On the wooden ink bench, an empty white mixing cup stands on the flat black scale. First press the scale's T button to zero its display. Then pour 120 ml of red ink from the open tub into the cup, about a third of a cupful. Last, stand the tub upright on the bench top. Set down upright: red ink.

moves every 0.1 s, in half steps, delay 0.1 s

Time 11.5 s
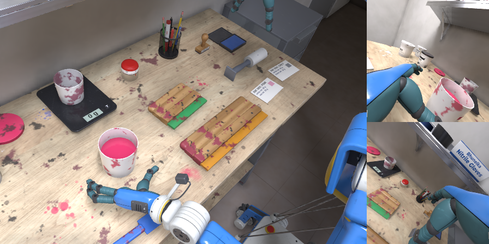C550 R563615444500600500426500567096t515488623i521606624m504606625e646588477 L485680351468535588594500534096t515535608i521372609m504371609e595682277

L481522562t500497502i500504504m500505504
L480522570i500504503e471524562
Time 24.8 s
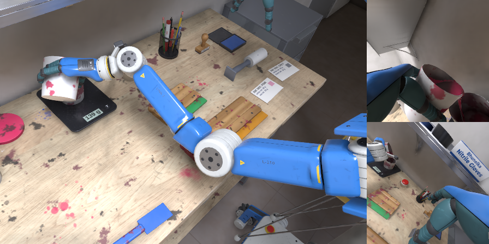C550 R563616444500600500426500567096t515488623i521606624m504606625e647587477 L435662410441580515579551535091t515510624i520402626m504404626e543654354

L504492499502500500500
L505492497512500500500
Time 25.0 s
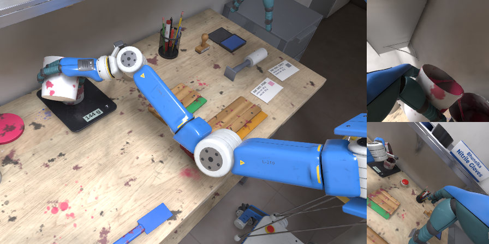C550 R563616444500600500426500567096t515488623i521606624m504606625e647587477 L435662410441580515579551535091t515510624i520402626m504404626e543654354

L505492493522500500500
L506492491530500501500
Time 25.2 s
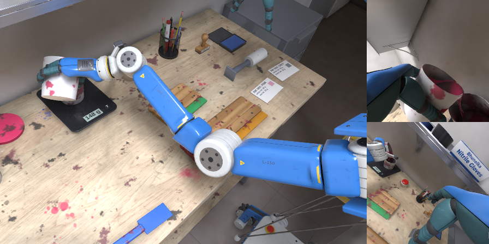C550 R563616444500600500425500567096t515488623i521606624m504606625e647587477 L435662410441579517579550536091t515510624i520402626m504404626e543654354

L505490493532500502500
L505490497524500502500
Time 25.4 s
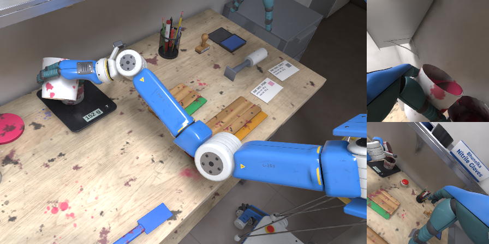C550 R563616444500600500425500567096t515488623i521606624m504606625e647587477 L435662410441577525578546541091t515510624i520402626m504404626e544656352

hold
hold
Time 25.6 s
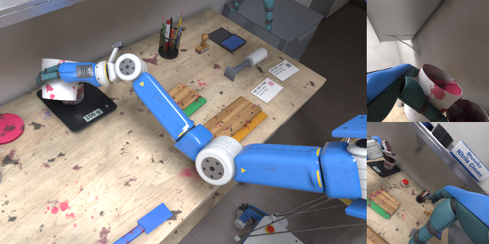C550 R563615444500600500426500567096t515488623i521606624m504606625e647587477 L435661410441574533578543545091t515510624i520402626m504404626e545658351

hold
hold
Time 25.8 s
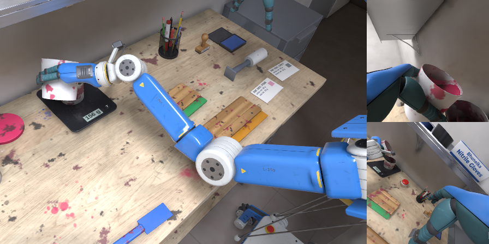C550 R563616444500600500426500567096t515488623i521606624m504606625e647587477 L435661410441573533578542546091t515510624i520402626m504404626e545658351

hold
hold
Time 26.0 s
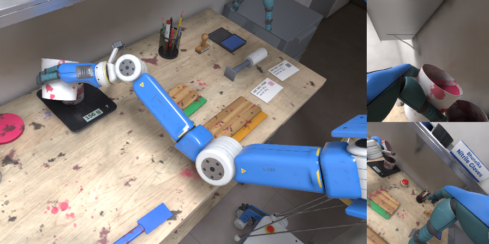C550 R563616444500600500426500567096t515488623i521606624m504606625e647587477 L435661410441573533578542546091t515510624i520402626m504404626e545658351

hold
hold
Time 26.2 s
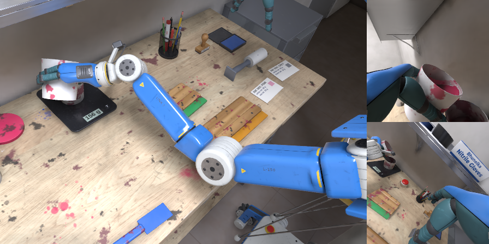C550 R563616444500600500426500567096t515488623i521606624m504606625e647587477 L435661410441573533578542546091t515510624i520402626m504404626e545658351

hold
hold
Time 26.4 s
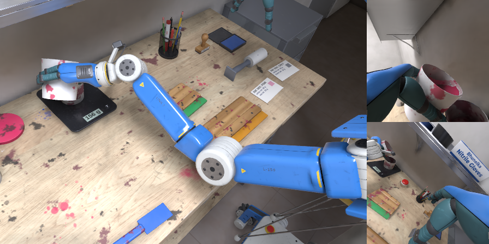C550 R563616444500600500425500567096t515488623i521606624m504606625e647587477 L435661410441573533578542546091t515510624i520402626m504404626e545658351

hold
hold
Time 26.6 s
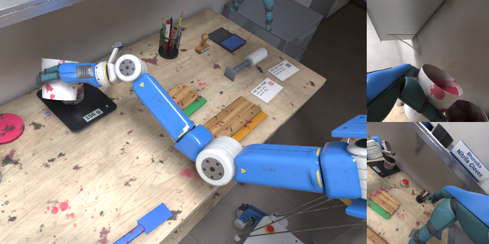C550 R563616444500600500425500567096t515488623i521606624m504606625e647587477 L435661410441573533578542546091t515510624i520402626m504404626e545658351

hold
hold
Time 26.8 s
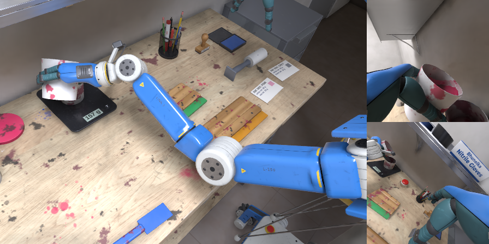C550 R563616444500600500426500567096t515488623i521606624m504606625e647587477 L435661410441573533578542546091t515510624i520402626m504404626e545658351

hold
hold
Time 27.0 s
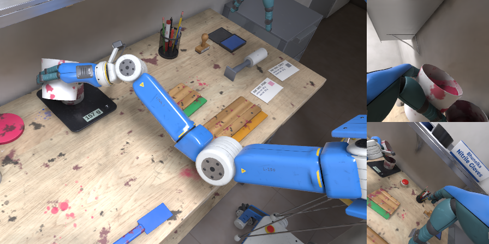C550 R563616444500600500425500567096t515488623i521606624m504606625e647587477 L435661410441573533578542546091t515510624i520402626m504404626e545658351

hold
hold
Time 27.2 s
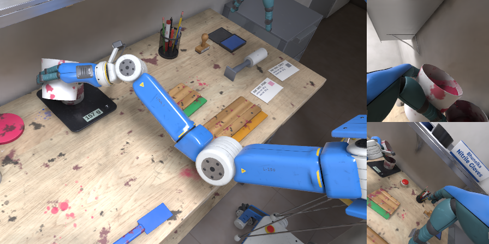C550 R563616444500600500425500567096t515488623i521606624m504606625e647587477 L435661410441573533578542546091t515510624i520402626m504404626e545658351

hold
hold
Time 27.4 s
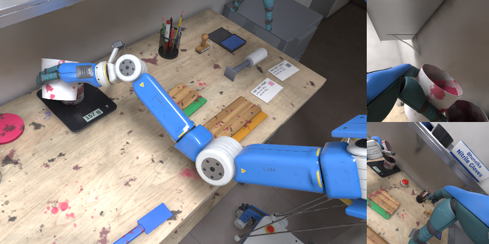C550 R563616444500600500426500567096t515488623i521606624m504606625e647587477 L435661410441573533578542546091t515510624i520402626m504404626e545658351

hold
hold
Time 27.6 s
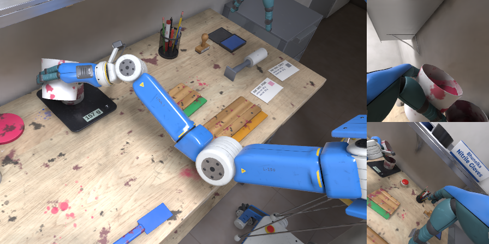C550 R563616444500600500425500567096t515488623i521606624m504606625e647587477 L435661410441573533578542546091t515510624i520402626m504404626e545658351

hold
hold
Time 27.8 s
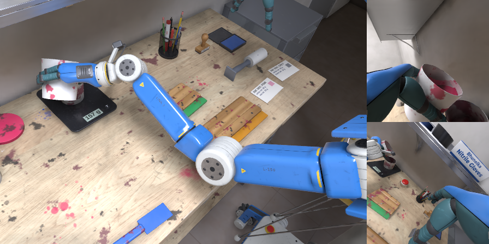C550 R563616444500600500426500567096t515488623i521606624m504606625e647587477 L435661410441573533578542546091t515510624i520402626m504404626e545658351

L506492499504500501500
L506490499510500500500
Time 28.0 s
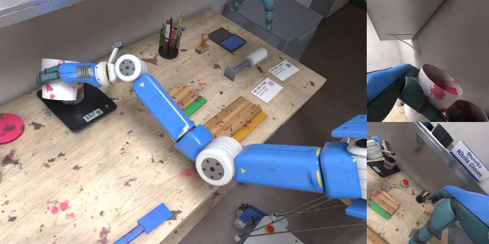C550 R563616444500600500426500567096t515488623i521606624m504606625e647587477 L435661410441573533578542546091t515510624i520402626m504404626e545658351

L504488499516500501500
L505486497520500499500
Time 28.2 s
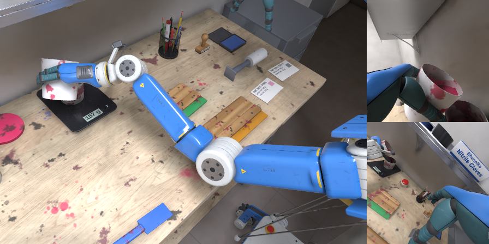C550 R563616444500600500425500567096t515488623i521606624m504606625e647587477 L435661410441572536578540548091t515510624i520402626m504404626e545659351

L506484489526500501500
L507480481532500502500
